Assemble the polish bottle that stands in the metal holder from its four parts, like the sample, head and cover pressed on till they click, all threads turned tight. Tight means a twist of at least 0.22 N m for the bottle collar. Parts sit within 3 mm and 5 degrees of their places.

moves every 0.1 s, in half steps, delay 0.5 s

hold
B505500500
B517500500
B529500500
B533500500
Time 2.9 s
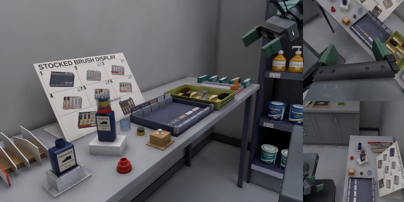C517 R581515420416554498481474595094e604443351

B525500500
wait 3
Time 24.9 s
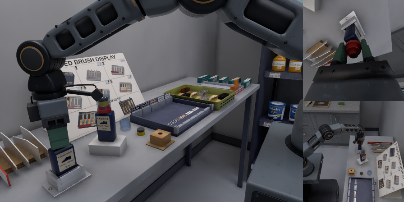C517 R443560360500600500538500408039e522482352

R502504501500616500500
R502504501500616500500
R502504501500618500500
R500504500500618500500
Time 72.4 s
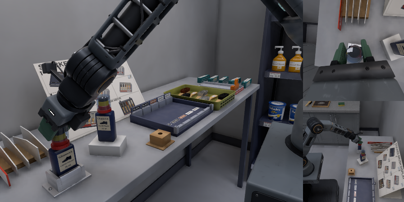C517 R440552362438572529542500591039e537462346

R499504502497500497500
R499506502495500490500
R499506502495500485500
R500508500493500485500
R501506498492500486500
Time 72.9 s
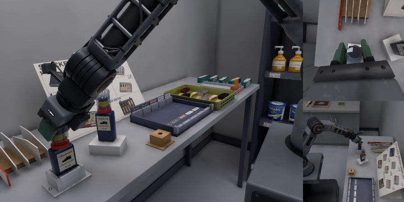C517 R440553362438572529542500591040e537463346

hold
hold
hold
R502506501
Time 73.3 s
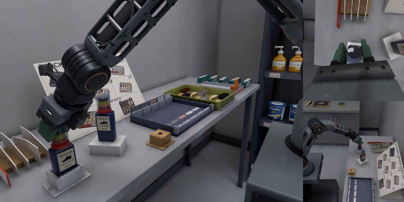C517 R440554362443578527542499591040e536464347

R502510501
R500512500
R500512500
R502514501
R502518501
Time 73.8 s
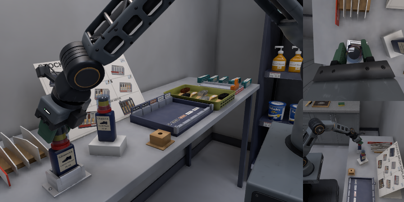C517 R440554362447581525542500591040e535464347

R500520500
hold
hold
R502512501499500497522
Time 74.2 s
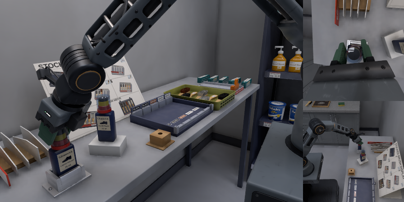C517 R440556362446581525542500591040e535465347

R502504501
R502502501
R502500501
hold
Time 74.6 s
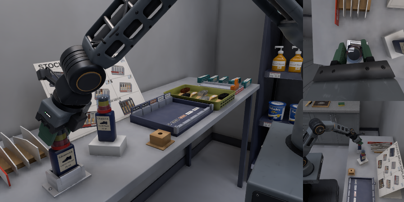C517 R440556362446581525542500591040e534465347

R500496500
R500494500
R503490499
R505480498
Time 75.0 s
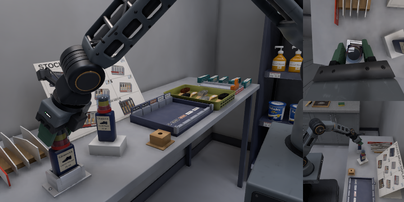C517 R440556362447581525542500591049e535465347

R513466494
R526440488
R541422481
R554424475
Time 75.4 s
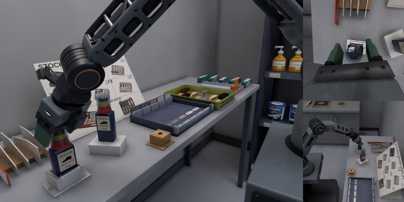C517 R440555362447581525542500591062e535465347

R559438473
R547460477
R531476486
R514492492
